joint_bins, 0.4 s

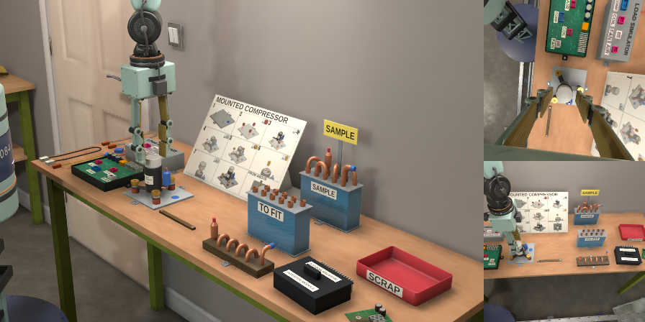R joints -6 42 141 0 -2 52, 519 48 839, 0 0 -100, 72 69 0, 63. Torso joints 165. Base. Camera 815 -1655 1458, -3 93 -35, 100 3 0

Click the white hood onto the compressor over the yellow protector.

128 113 128 126 144 130 91 128 128 128 128
